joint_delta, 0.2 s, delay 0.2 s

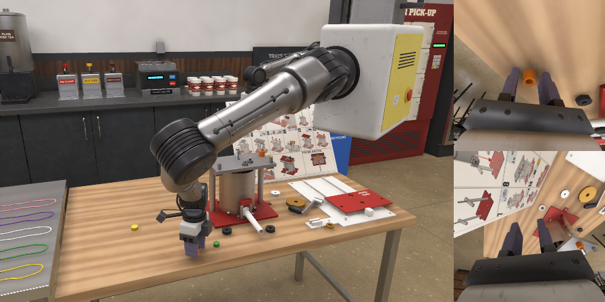R joints 92 37 -104 106 88 -77 -24, 500 -151 291, 1 0 -100, -100 -5 -1, 30. L joints 40 70 -92 109 51 -53 -106, 305 390 24, 0 0 -100, 34 -94 0, 38. Torso joints 436. Base. Camera -325 1006 631, 60 -73 -33, -77 -64 1

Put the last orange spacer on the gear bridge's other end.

L496494499491496505501491 B500500500
